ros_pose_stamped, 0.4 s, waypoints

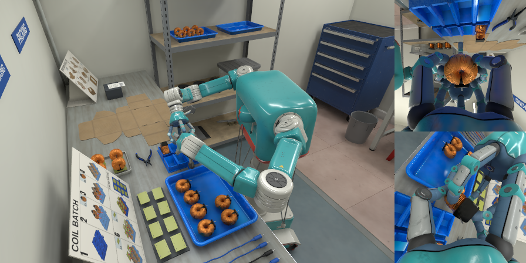R 459 132 968, -9 78 -61, 99 10 -1, 55, tips 0 -35 123, 97 0 108, 0 34 123, -97 0 107. L 456 138 972, 9 -86 -50, 66 43 -62, 56, tips 0 36 122, 35 0 123, 0 -33 123, -34 0 123. Base. Camera 510 957 1604, -11 -81 -58, -99 15 -2
right_pose: {position: {x: 0.4585, y: 0.1316, z: 0.9685}, orientation: {x: -0.603, y: -0.666, z: -0.291, w: 0.329}}
right_gripper: {position: 0.0552}
right_thumb: {thumb_x: 0.0000, thumb_y: -0.0350, thumb_z: 0.1228}
right_index: {index_x: 0.0969, index_y: 0.0000, index_z: 0.1079}
right_middle: {middle_x: 0.0000, middle_y: 0.0336, middle_z: 0.1227}
right_ring: {ring_x: -0.0975, ring_y: 0.0000, ring_z: 0.1068}
left_pose: {position: {x: 0.4561, y: 0.1381, z: 0.9715}, orientation: {x: 0.285, y: 0.819, z: -0.451, w: 0.212}}
left_gripper: {position: 0.0557}
left_thumb: {thumb_x: 0.0000, thumb_y: 0.0365, thumb_z: 0.1223}
left_index: {index_x: 0.0351, index_y: 0.0000, index_z: 0.1227}
left_middle: {middle_x: 0.0000, middle_y: -0.0326, middle_z: 0.1225}
left_ring: {ring_x: -0.0339, ring_y: 0.0000, ring_z: 0.1229}
base: {forward: 0.0000, left: 0.0000, turn_left: 0.000}

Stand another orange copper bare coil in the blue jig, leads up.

right_pose: {position: {x: 0.4589, y: 0.1322, z: 0.9693}, orientation: {x: -0.604, y: -0.663, z: -0.298, w: 0.326}}
right_gripper: {position: 0.0402}
right_thumb: {thumb_x: 0.0000, thumb_y: -0.0110, thumb_z: 0.1135}
right_index: {index_x: 0.1004, index_y: 0.0000, index_z: 0.1044}
right_middle: {middle_x: 0.0000, middle_y: 0.0007, middle_z: 0.1078}
right_ring: {ring_x: -0.0985, ring_y: 0.0000, ring_z: 0.1058}
left_pose: {position: {x: 0.4546, y: 0.1389, z: 0.9714}, orientation: {x: 0.285, y: 0.820, z: -0.450, w: 0.212}}
left_gripper: {position: 0.0526}
left_thumb: {thumb_x: 0.0000, thumb_y: 0.0366, thumb_z: 0.1223}
left_index: {index_x: 0.0352, index_y: 0.0000, index_z: 0.1227}
left_middle: {middle_x: 0.0000, middle_y: -0.0327, middle_z: 0.1226}
left_ring: {ring_x: -0.0340, ring_y: 0.0000, ring_z: 0.1230}
